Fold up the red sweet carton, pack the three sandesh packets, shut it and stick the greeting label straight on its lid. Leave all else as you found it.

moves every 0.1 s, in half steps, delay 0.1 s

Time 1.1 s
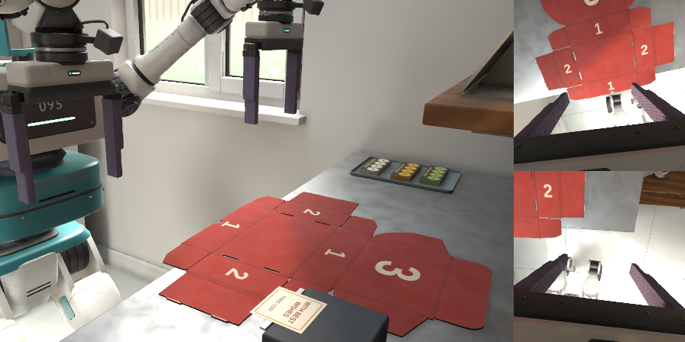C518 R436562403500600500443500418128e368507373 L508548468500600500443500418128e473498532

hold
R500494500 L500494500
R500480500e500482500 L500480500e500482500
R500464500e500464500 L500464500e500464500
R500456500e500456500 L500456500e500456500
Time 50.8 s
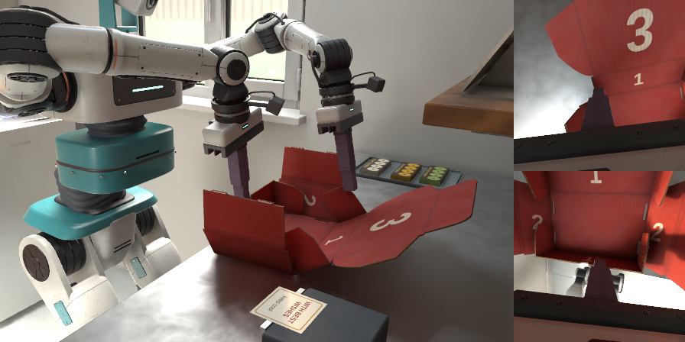C518 R495588458511598518449521417000e423514408 L547584470523596486448500415000e511505551

L469540523500500500500e505490527
L472540524505500506500e505500513
L474536524509500513500
L479534524515500521500
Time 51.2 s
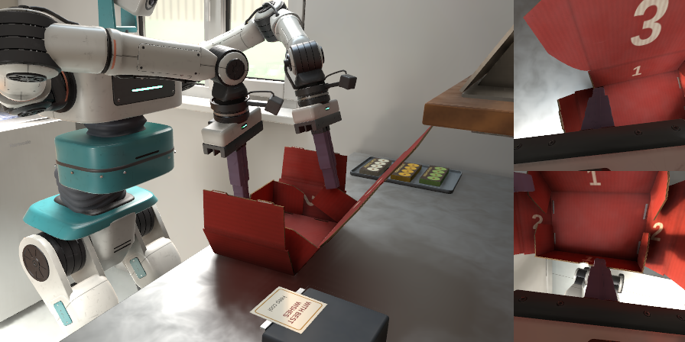C518 R494588458512598518449521417000e423514408 L539585474524596485448500415000e512502556

L481528519517500525500
L488522508511500517500
L496518505
hold
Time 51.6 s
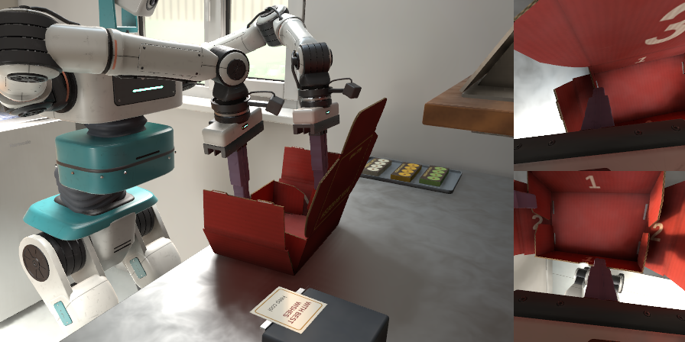C518 R495588458511598518449521417000e423514408 L536587477511599493448500415000e512505553

hold
L493514513504492507500
L482516525506484512500
L480518522506488512500
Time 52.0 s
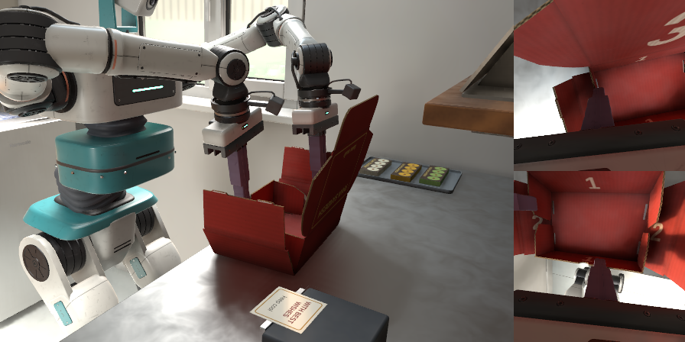C518 R495588458511598518449521417000e423514408 L535587478510599494449500414000e513505554

L482514514505496511500
L484514508505500511500
L488516506505500509500
L491516505505500506500
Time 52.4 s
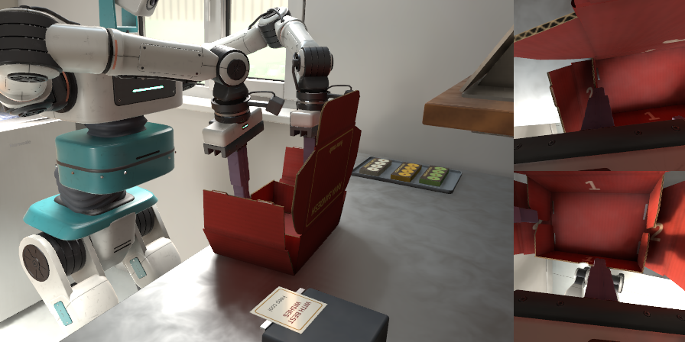C518 R495588458511598518449521417000e423514408 L530589482503600498454500411000e513506555

L493518504
L496522502501500502500
L499526503
L502524504
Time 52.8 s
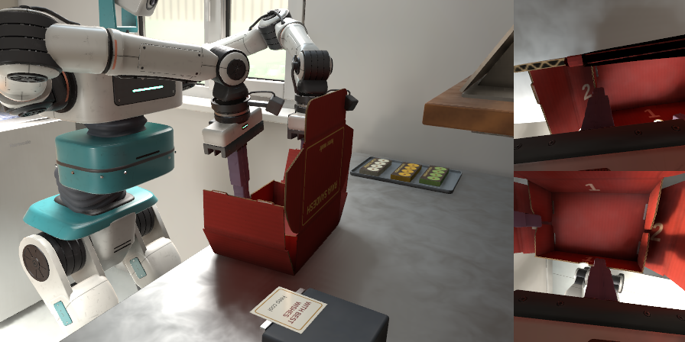C518 R495588458511598518449521417000e423514408 L528591482501600499454500411000e514507554

L505522504
hold
hold
R506502490493494499500
R511478481487490496510
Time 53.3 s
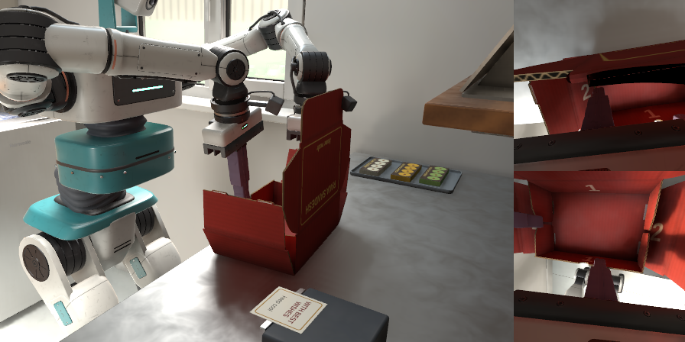C518 R495588458511598518450521416000e423513408 L528592482501600499454499411000e514508555

R516458460480492488508e483462506
R517446446477496481512e469460500
R515448434475498477500e461470493
R514456427475502477518
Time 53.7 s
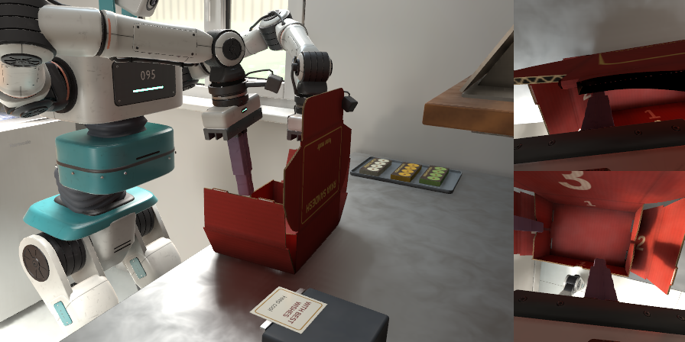C518 R497578448521598503456512411001e417506408 L528592482500600499454499411000e514507555

R513458426475504477500
R513458426475504477511
R508462424477502478500
R499468424481502481515
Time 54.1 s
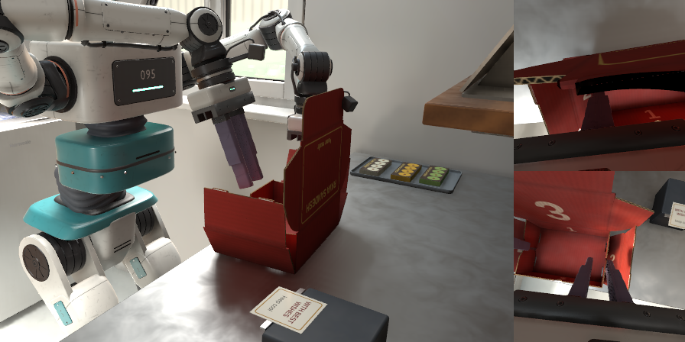C518 R499569434536592486455504411029e410504406 L528592482500600499454499411000e514507555

R483480419487502489500
R467494414494502496516e434520480
R462518418e436528481
R467538432501500502500e448534482
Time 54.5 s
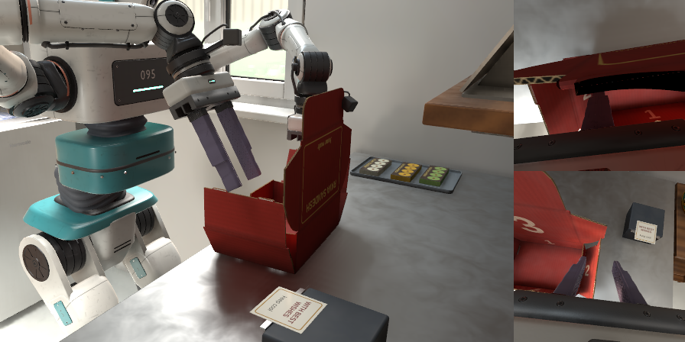C518 R494565414545586477454500411060e393509401 L528592482500600499454499411000e514508555

R482562460
R501576493
R517556529
R532524558
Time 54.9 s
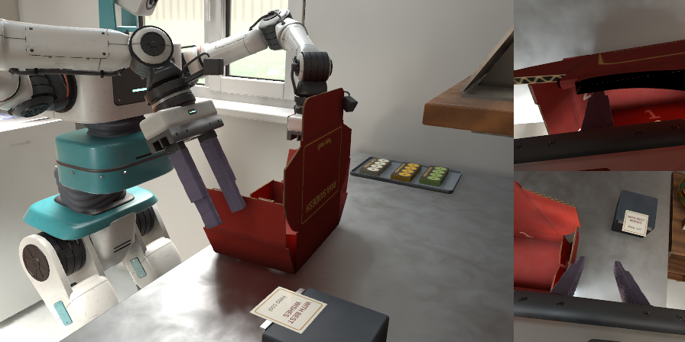C518 R491576407545587477454500411060e390514399 L528592482500600499454500411000e514507555

R541510576
R544512581e575474522
R538518570e566480524
R530526554e555494519
